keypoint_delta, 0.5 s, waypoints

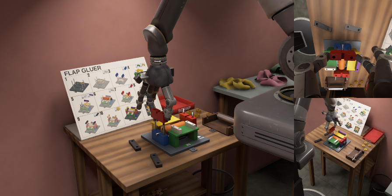R 28 405 1065, -1 100 2, -55 -2 83, 74, tips 0 -50 176, 30 94 177, 0 47 178, -30 100 175. Base. Camera 547, -1 32 95, 100 4 0

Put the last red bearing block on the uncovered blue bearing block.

R500531500492500512508500487t500516498i500500500m500476496r500500500 B500500500
